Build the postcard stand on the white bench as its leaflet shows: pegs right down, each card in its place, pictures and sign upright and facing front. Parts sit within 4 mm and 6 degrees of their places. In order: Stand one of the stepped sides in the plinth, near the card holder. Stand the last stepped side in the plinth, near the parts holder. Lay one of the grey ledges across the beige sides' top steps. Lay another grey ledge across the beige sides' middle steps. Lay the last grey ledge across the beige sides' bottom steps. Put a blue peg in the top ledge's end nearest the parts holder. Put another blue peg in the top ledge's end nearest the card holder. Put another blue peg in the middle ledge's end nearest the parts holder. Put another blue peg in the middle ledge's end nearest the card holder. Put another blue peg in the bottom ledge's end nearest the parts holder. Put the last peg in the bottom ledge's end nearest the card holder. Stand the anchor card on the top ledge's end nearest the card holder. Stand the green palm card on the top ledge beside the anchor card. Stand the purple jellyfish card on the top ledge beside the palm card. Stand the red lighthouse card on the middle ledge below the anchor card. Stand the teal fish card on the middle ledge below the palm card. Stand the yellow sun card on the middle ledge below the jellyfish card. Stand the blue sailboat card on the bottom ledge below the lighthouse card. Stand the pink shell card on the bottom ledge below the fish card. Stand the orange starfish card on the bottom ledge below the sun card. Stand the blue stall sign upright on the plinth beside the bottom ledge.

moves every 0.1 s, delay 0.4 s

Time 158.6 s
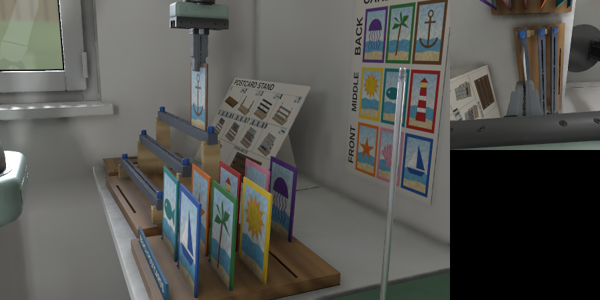C513 R492511479498600499409498459002e407430465

R500496500
R500486500
R502480495
R505481484
R509488470
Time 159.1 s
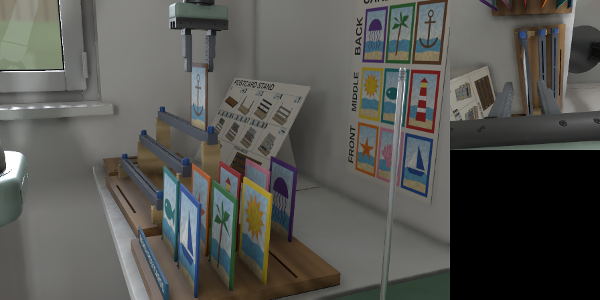C513 R492511479499600498409498459035e406430465

R511496458e507502487
R511504450500501500500
R510511448
R508516451500501500500
R507520451
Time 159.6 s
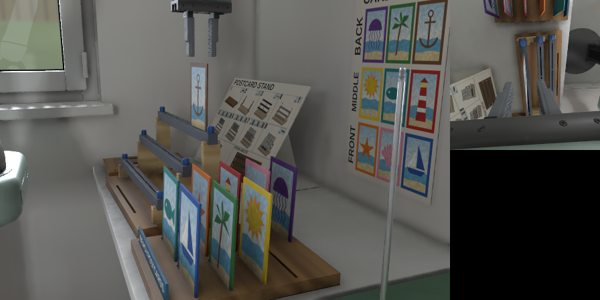C513 R495503470499600498409498459035e407430462

R506523451500501499500
R505526453
R504527454500501500500
R505529456500502500500
R505530457
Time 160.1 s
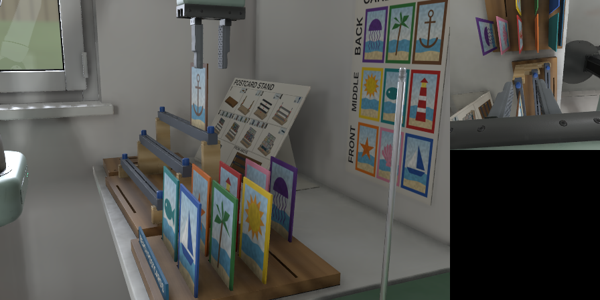C513 R500511442499600499408498461035e414433455

R504532457500501499500
R504534459
R504535463500501499500
R503534471
R502529483
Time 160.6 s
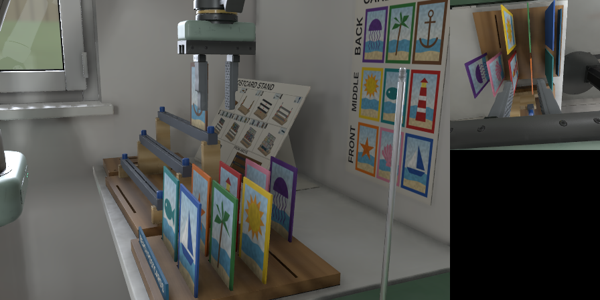C513 R503527417499600499407499463035e424439445

R501521493
R500510498
hold
hold
hold
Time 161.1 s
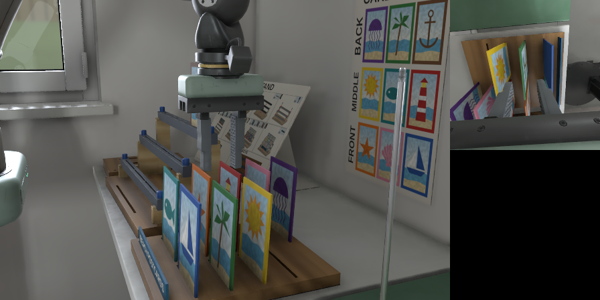C513 R505544402500600500407500464035e432447438

R500508500
R500517501
R500519501
R500515500
R500509500
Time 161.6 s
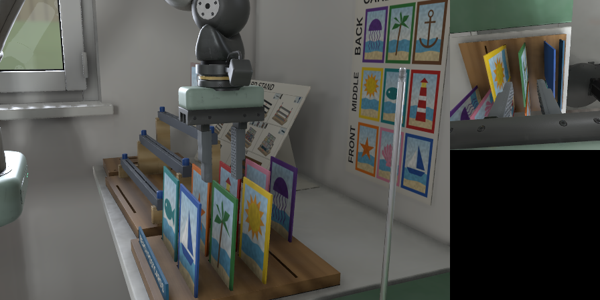C513 R505547401500600500407500464035e433447438

R500503500
hold
hold
R500500500500500500465
hold
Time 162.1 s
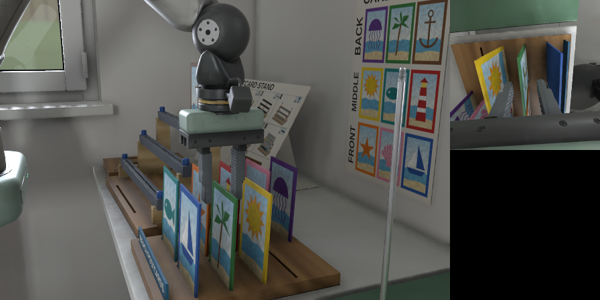C513 R505554402500600500407500464035e435449437

hold
hold
R501498500
R501488500
R500476500
R494466500
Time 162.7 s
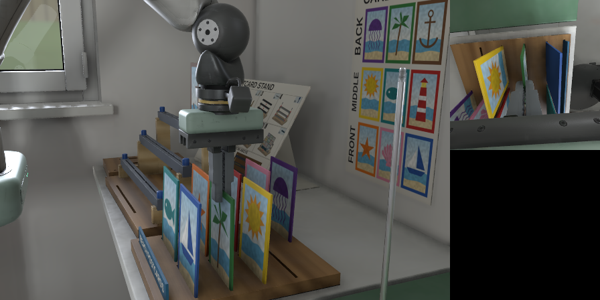C513 R504554401500600499407500464002e435449437

R487462502
R482461513
R480464526499500500500
R480468536
R481473541499499501500
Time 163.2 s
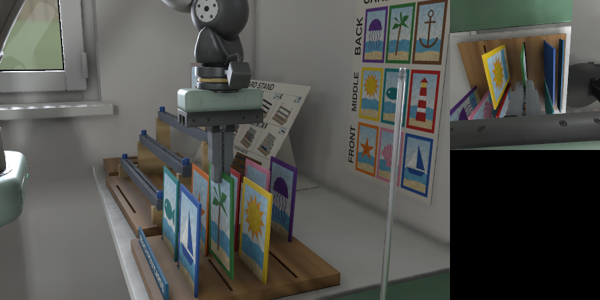C513 R503542401500600500407500464002e428444440

R483477544499499501500
R484479547499499500500
R486481549499499500500
R487482549
R488484549499499501500
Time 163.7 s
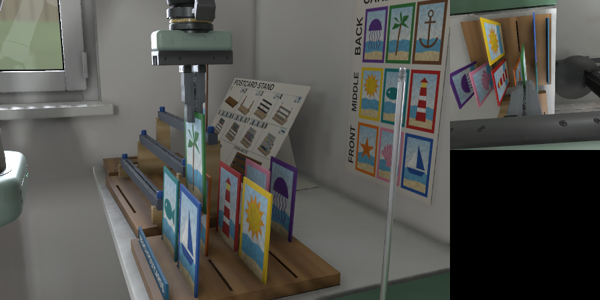C513 R492524419501600498407500463002e411432451

R489485550499499500500
R490485552499499500500
R491486551499499500500
R492488551499499500500
R493488552
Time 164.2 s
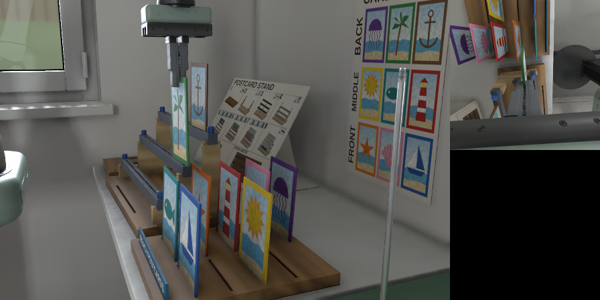C513 R484514446501600495408499462002e397427459

R494488552499500500500
R496489552499499500500
R498490553499499500500
R500492551
R503494545
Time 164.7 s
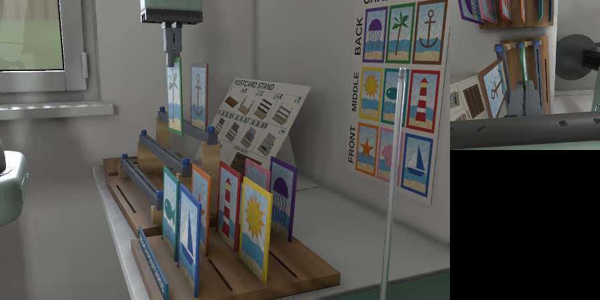C513 R479507474502600493408499461002e392426464

R505497535500499500500
R505503521
R503507509500500500500e508502500
R501505503
hold
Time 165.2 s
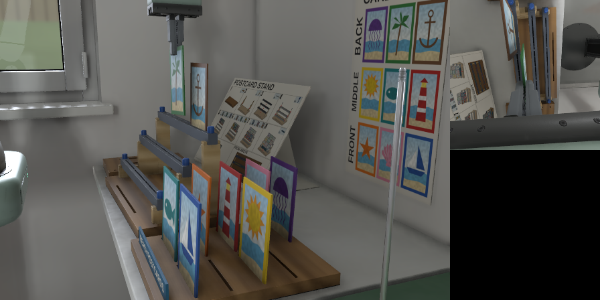C513 R479502501502600491409498460002e398428469

hold
hold
hold
R500502500
R501505500
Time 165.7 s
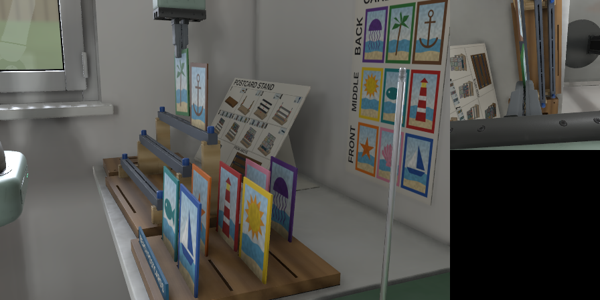C513 R480504505502600491409498459002e401429469

R501506500
R500506500
R499504501
R499503502
R500503501
R501503499502500500500
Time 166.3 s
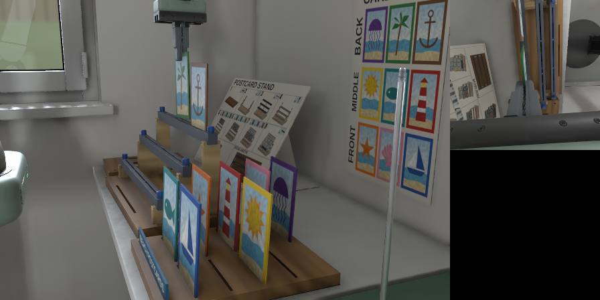C513 R480507505502600491409498459002e401429469

R501504497503500501500
R501503496503500501500
R502503497502500501500
R502503497502500501500
R502504497502500501500
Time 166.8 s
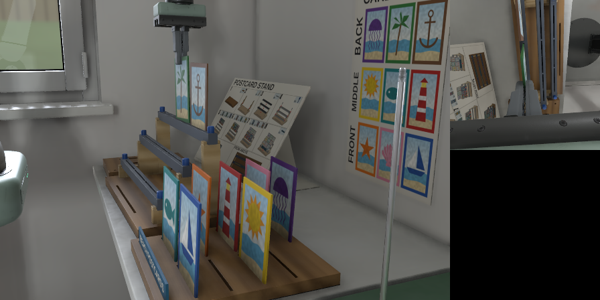C513 R481509505501600493409498459002e402429469

R501504497503500501500
R501504497
hold
R501501500500500500500
hold
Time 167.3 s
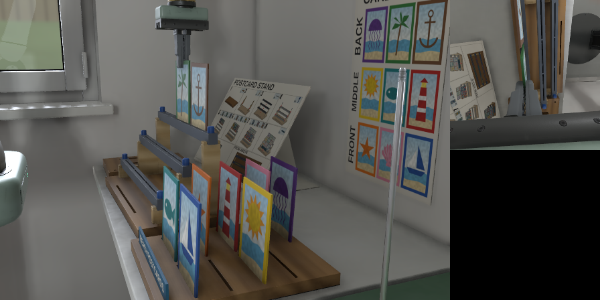C513 R481511503499600498409498459002e402429468

R500501500
R500501500500500500533
hold
hold
hold
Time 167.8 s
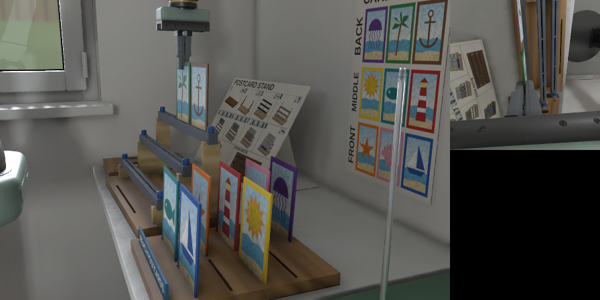C513 R482511503499600499409498459002e403429468

R500498500
R500488500
R503480498
R512480491
R523485482
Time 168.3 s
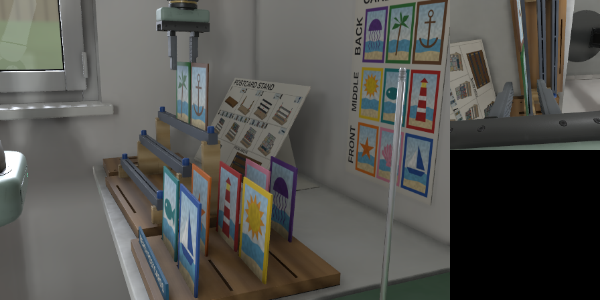C513 R482511503498600499409498459035e403429468

R533493474500501500500
R538502468
R539510464500501499500
R537515463500501499500
R534519463
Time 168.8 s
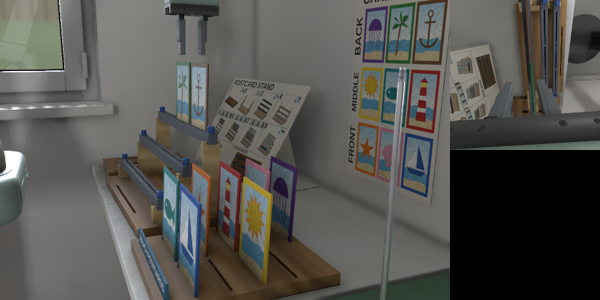C513 R491502496499600499409498460035e407430467

R531523463500501500500
R528525462500502499500e525515485
R527527461e524516484
R525529461500501499500
R523531463
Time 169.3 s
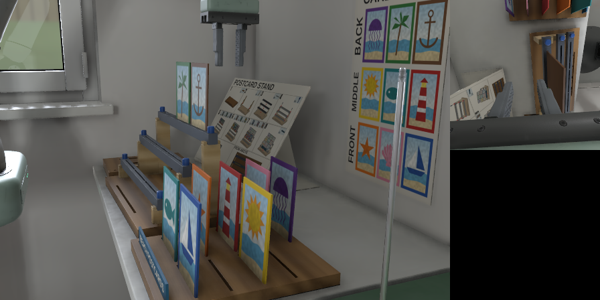C513 R511511476499600499408498461035e423438463

R522532462501501499500
R520533463
R517535465500501500500
R514536471
R509532482
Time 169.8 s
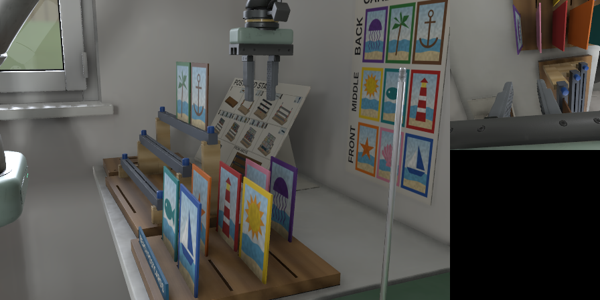C513 R525527454500600500407500463035e437448455

R503524492500500499500
R501512498
hold
hold
hold
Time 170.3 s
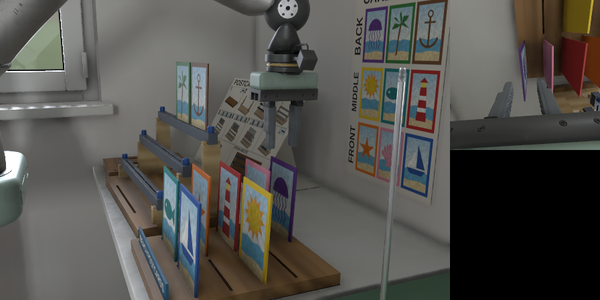C513 R531545442500600500407500464035e446457449

R500508500
R499517500
R499519500
R500515500
R500509500
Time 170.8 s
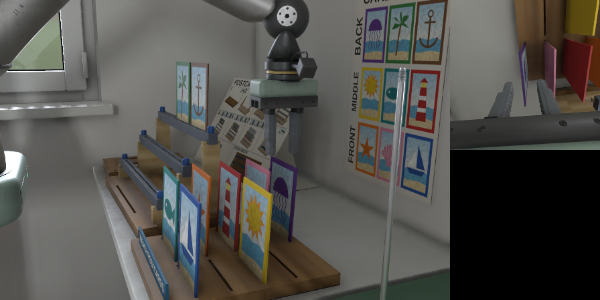C513 R531547442500600500407500464035e447458449

hold
hold
R500500500500500500465
hold
hold
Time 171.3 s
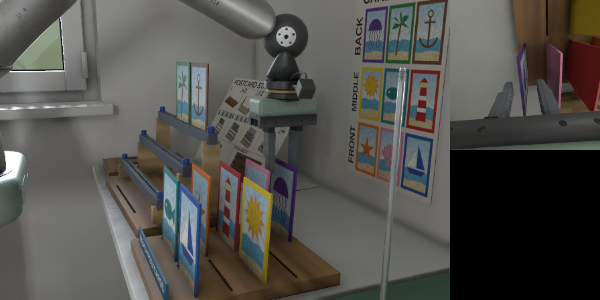C513 R531554442500600500407500464035e448460449

hold
R501498501
R501488501
R500477502500500499500
R496469510
R490465519e483480507
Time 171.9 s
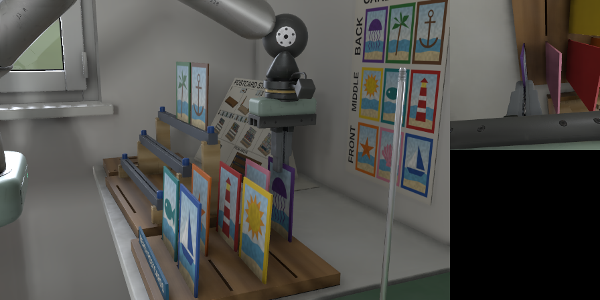C513 R531554441499600500407499464002e448460449

R485466528499499500500e480478511
R482469534
R480473539
R478475540499500500500
R478477540498499500500
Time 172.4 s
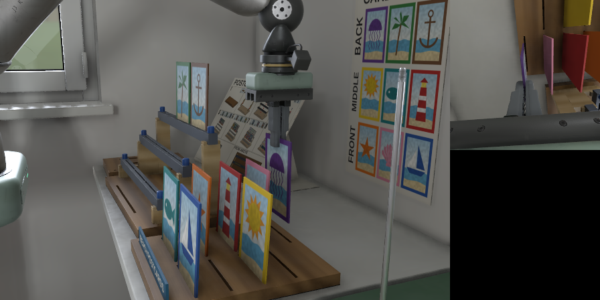C513 R528539447501600500407500464002e441451452

R478478541
R478480542499499501500
R477481543
R476483543499499500500
R476483542
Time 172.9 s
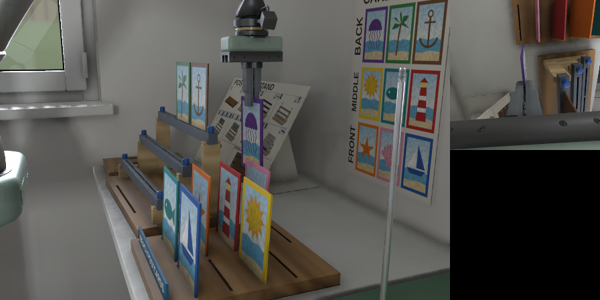C513 R516525469501600497407500463002e428440462

R475484542499499500500
R475484542498499500500
R474485542
R474486542
R472486541499499500500
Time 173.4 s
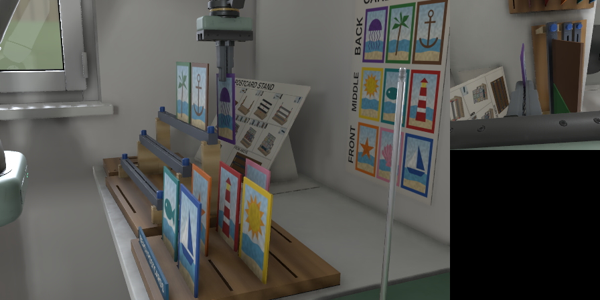C513 R503515493501600495408499461002e417435470

R470486540
R468487538
R467489534499499500500
R468491524
R472496514
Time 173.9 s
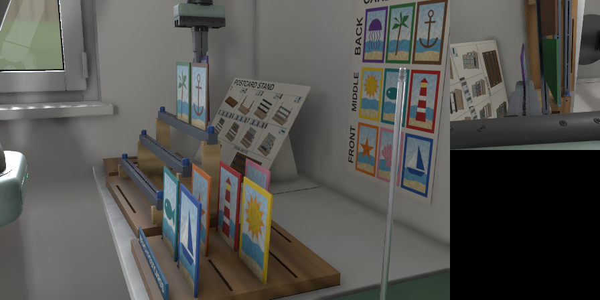C513 R488506516502600493408499460002e409432475

R482503505
R492508501
R498506499
hold
hold
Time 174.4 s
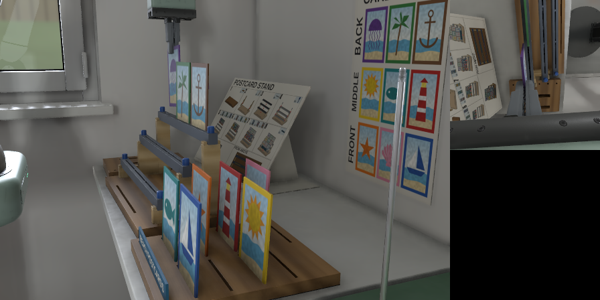C513 R471502529502600492409499459002e401430476

hold
R500501500
R500503501
R501505501
R501506500
R500505500
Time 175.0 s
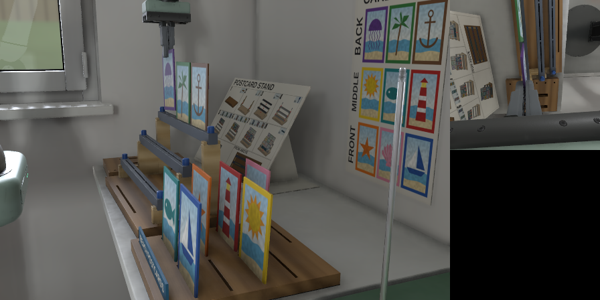C513 R470504529502600492409498459002e401430476

R499503502
R499503502
R500504500501500501500
R501504498503500501500
R502504497503500501500
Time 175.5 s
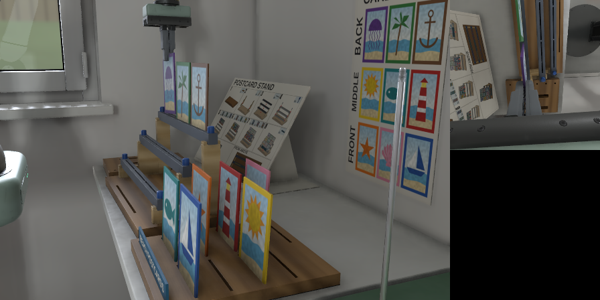C513 R470507529502600492409498459002e402430476

R502503497502500501500
R502503497502500501500
R502503496503500501500
R501504496503500501500
R501504497502500501500
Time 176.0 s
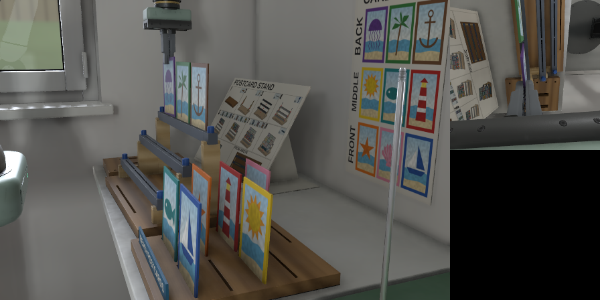C513 R470509529500600495409498459002e402430476

R501503498
hold
hold
R500501500500500500533
hold
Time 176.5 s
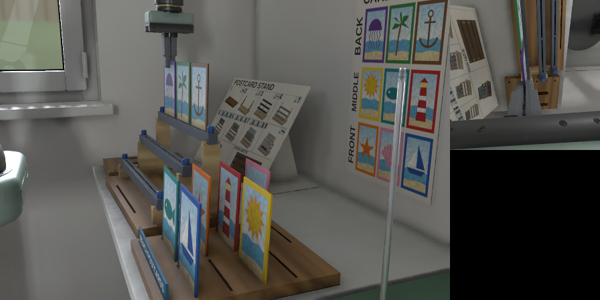C513 R471511527498600499409498459002e402430475

hold
hold
hold
R501493500
R501482500
